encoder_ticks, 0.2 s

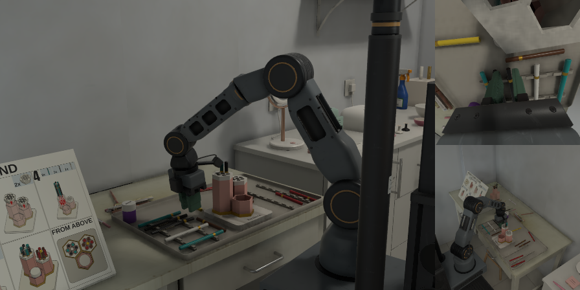R joints -16 23 105 -9 56 118, 484 95 59, -1 -14 -99, -99 11 0, 20. Torso joints 333. Base. Camera -386 956 537, 65 -72 -25, -75 -66 -2
1866,2307,3240,1941,2683,3390,20,333,0,0,2048

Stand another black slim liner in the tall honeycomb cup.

1871,2317,3248,1952,2662,3384,20,333,0,0,2048
